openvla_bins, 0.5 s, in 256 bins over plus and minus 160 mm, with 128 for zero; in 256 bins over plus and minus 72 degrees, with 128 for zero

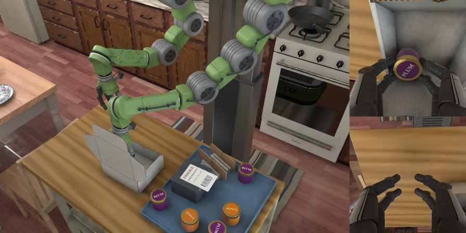R -275 -42 1388, 4 74 67, 80 37 -47, 30, tips 18 -23 146, 18 23 146, -18 23 147, -18 -23 147. L -222 165 1223, -17 77 61, 82 45 -35, 46, tips 19 31 146, 18 -31 146, -18 -25 146, -18 25 146. Base. Camera 1004, -4 -75 -67

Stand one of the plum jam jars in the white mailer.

128 128 128 128 128 128 61 128 128 128 128 128 128 128 128 128 128 128 128 129 138 137 128 127 128 69 128 142 132 126 108 135 126 116 131 126 140 131 128 128 128
